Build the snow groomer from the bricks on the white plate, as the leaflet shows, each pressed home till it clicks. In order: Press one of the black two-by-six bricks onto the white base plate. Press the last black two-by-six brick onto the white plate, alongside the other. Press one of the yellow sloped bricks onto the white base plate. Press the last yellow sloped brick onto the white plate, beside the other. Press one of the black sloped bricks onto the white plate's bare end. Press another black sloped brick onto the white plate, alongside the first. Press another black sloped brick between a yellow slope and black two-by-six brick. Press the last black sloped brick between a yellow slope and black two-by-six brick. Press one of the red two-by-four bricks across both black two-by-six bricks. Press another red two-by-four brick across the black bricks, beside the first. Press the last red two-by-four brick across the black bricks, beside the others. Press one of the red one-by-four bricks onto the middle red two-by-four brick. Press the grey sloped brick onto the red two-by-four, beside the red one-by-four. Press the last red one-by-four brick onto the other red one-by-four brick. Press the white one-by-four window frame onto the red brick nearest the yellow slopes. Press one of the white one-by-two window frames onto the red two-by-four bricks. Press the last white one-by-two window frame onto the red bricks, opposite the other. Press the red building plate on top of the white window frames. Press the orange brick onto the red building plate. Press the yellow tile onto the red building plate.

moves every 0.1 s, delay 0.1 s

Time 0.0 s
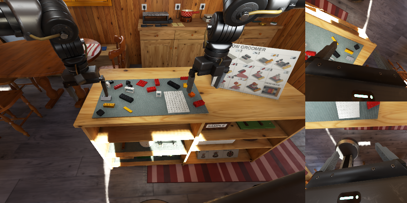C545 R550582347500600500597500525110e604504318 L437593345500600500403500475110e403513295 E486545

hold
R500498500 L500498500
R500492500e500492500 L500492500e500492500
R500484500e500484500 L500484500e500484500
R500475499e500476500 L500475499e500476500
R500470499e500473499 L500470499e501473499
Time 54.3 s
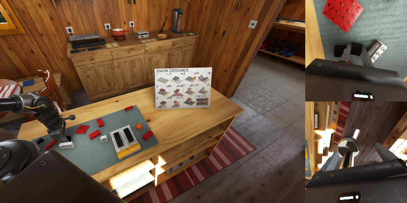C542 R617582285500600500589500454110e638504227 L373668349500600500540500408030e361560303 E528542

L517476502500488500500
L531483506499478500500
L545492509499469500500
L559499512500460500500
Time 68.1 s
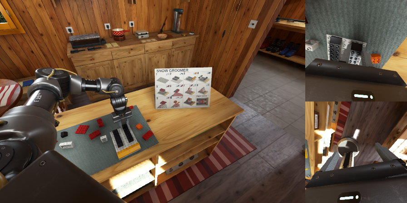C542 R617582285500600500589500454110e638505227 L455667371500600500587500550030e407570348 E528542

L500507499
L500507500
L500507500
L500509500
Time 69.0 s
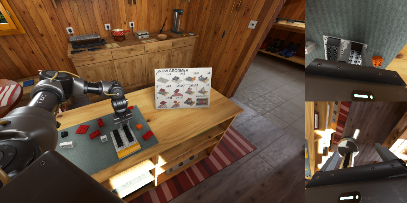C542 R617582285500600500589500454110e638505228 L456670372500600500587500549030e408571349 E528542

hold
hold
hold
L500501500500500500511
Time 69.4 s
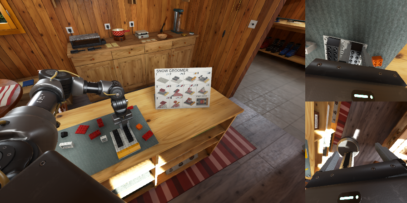C542 R617582285500600500589500454110e638505227 L455670371500600500587500549030e408571348 E528542

hold
hold
hold
L500498500
L500491499
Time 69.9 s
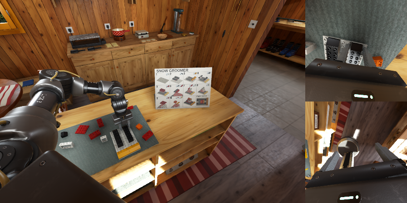C542 R617582285500600500589500454110e638505227 L456670371500600500587500549041e408571348 E528542

L499483499500499500500
L493478499500496500500
L484478498500492500500
L470484496500486500500
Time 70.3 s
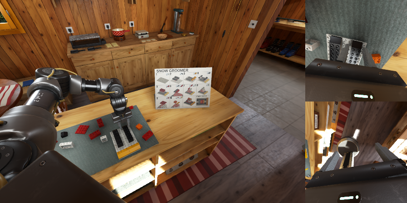C542 R617583285500600500589500454110e638505227 L454664371500600500585500552041e404567347 E528542

L457493494500479500500
L444499492500473500500
L435501492500468500500
L431500491500466500500
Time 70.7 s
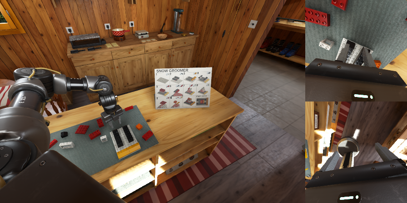C542 R617582285500600500589500454110e638505227 L437661368500600500567500574041e389565338 E528542

L430500491500466500500
L431500490500466500500
L431500491500466500500
L430500491500466500500
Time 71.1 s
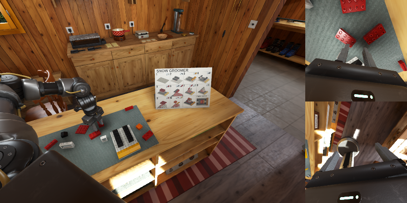C542 R617582285500600500589500454110e638505227 L411661365500600500528500596041e374563323 E528542

L431500491500466500500
L432500490500466500500
L432499491500466500500
L438499492500470500500
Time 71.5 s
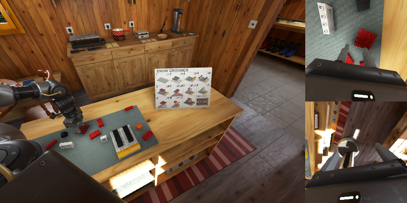C542 R617582285500600500589500454110e638505227 L384661361500600500482500598041e365560311 E528542

L447500493500475500500
L461500494500481500500
L474500497500487500500
L487500498500493501500
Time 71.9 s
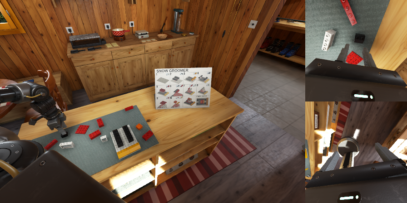C542 R617582285500600500589500454110e638505227 L366661358501600500453500588041e363558306 E528542

L495500499
hold
hold
L499508500
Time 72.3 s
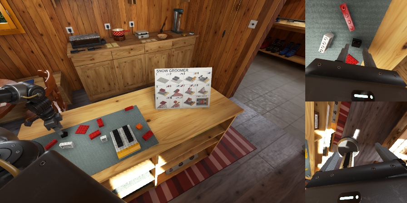C542 R617582285500600500589500454110e638505227 L363661358500600500449500586041e362558306 E528542

L497516500
L497520500
L499518500
L500515500
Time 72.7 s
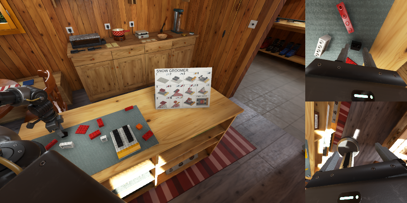C542 R617582285500600500589500454110e638505227 L363667358500600500449500586041e364560309 E528542

L500513500
L500508499
L500504500
hold
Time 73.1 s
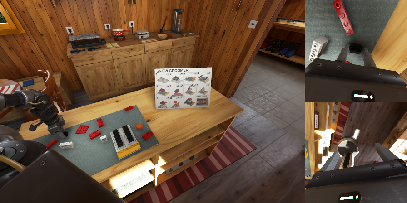C542 R617582285500600500589500454110e638505227 L363671358500600500449500586041e365561310 E528542

L500501500
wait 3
L500500500500500500479
hold
hold
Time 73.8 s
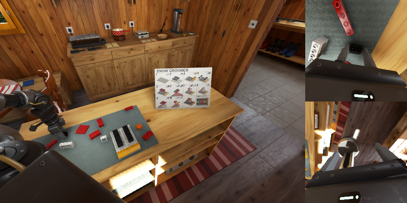C542 R617582285500600500589500454110e638505227 L363671358500600500449500586032e365561311 E528542

hold
hold
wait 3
L508491498500503500500
L517483496500508500500
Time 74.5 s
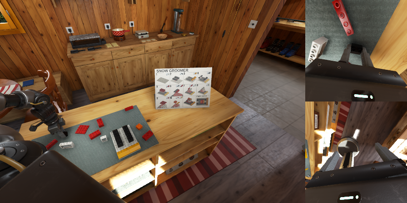C542 R617582285500600500589500454110e638505227 L363671358500600500450500587030e365561310 E528542

L532471492500515500500
L543467489500521500500
L556474486500527500500
L565487484499532499500
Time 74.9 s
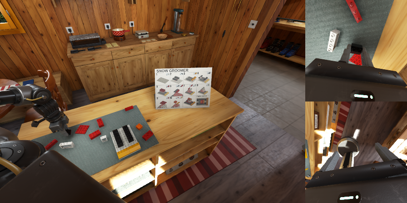C542 R617582285500600500589500454110e638505228 L381659354499600501478499598030e362558306 E528542

L571497483499534499500
L572500483499535500500
L572501483500534500500
L571500482500534500500
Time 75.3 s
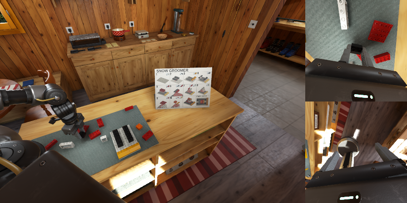C542 R617582285500600500589500454110e638505227 L408659347499600501523500597030e366560312 E528542

L571500482499534499500
L572500482499535500500e535516543
L571500483500534500500e543515546
L570500484500533500500e551515547
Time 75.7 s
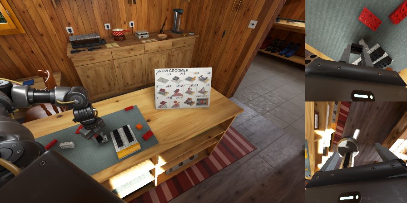C542 R617582285500600500589500454110e638505227 L436659341500600501564500577030e379566328 E528542

L563501485499530500500e554509544
L555503486499527500500e555501540
L539508490500520500500e544499529
L527513493500513500500e532506518
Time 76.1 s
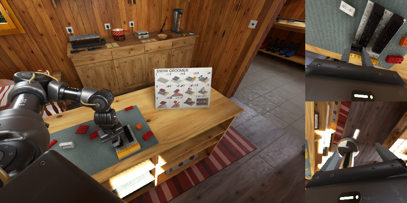C542 R617583285500600500589500454110e638505227 L453660337500600500584500554030e398568344 E528542

L514511496500506499500
hold
hold
L499500500500500500500
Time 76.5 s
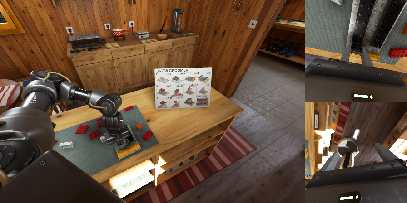C542 R617582285500600500589500454110e638505227 L457663336500600500587500550030e402570345 E528542

hold
hold
hold
hold
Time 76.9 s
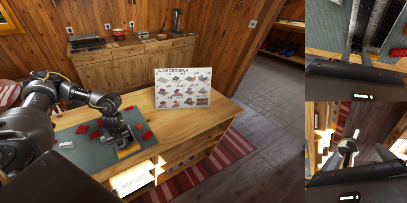C542 R617582285500600500589500454110e638505227 L457663336500600500587500550030e402570345 E528542

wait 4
L500501500
L499503500
L499504500
L500504500
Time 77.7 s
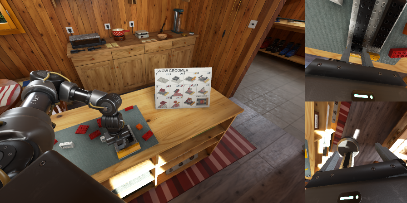C542 R617582285500600500589500454110e638505227 L457664336500600500587500550030e402571345 E528542

L500503500
L500502500
hold
L500501500
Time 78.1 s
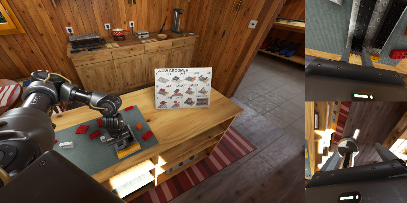C542 R617582285500600500589500454110e638505227 L457665336500600500587500550030e402571345 E528542

hold
L500501499
L500501499
L500501500
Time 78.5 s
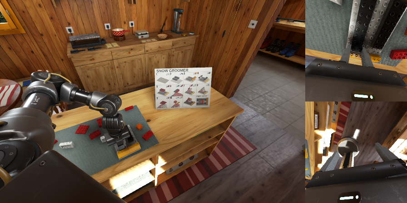C542 R617582285500600500589500454110e638505227 L457665336500600500587500550030e402572345 E528542

hold
hold
hold
L500505500
L500509500
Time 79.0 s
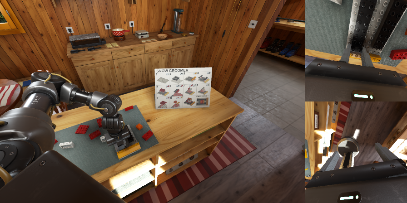C542 R617582285500600500589500454110e638505227 L457666336500600500587500550030e402572345 E528542

L500510500
L500508500
L500507500
L500507500
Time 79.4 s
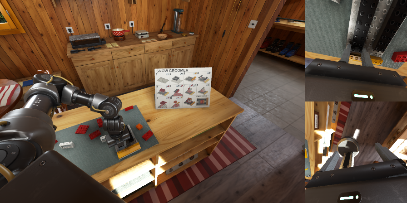C542 R617582285500600500589500454110e638505228 L457669337500600500587500550030e403574345 E528542

L500509500
L500509500
hold
hold
L500504500
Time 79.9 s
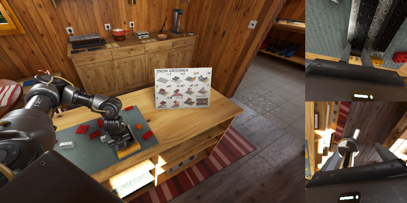C542 R617583285500600500589500454110e638505228 L457670337500600500587500549030e403574346 E528542

L500501500
hold
hold
hold
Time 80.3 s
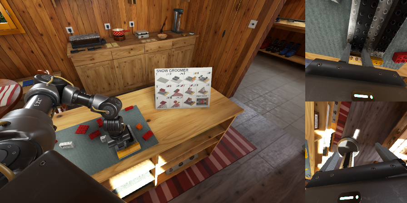C542 R617582285500600500589500454110e638505227 L457670337500600500587500550030e403574345 E528542

L500501499500500500511
hold
hold
hold
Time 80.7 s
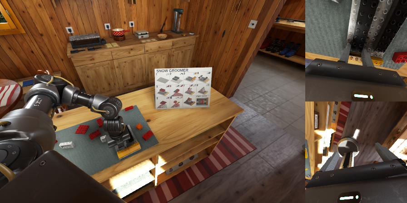C542 R617582285500600500589500454110e638505227 L457670336500600500587500549041e403574345 E528542

L500498500
L500491500
L499484500
L493478496500498500500
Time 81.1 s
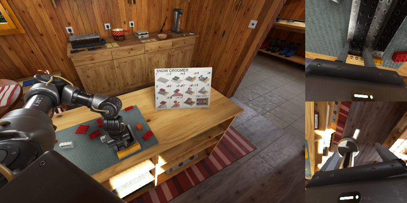C542 R617582285500600500589500454110e638505227 L457667336500600500587500549041e402573345 E528542

L486477491500496500500
L474484483500492500500
L463493477500489500500
L451499470499486500500
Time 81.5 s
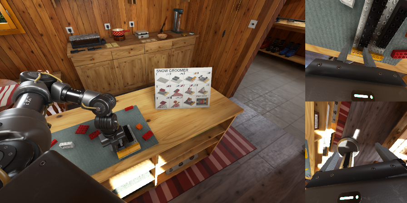C542 R617582285500600500589500454110e638505227 L446661329500600500581500559041e393569340 E528542

L445500466500484500500
L440501463500482500500
L440500462500482500500
L440500462500483500500
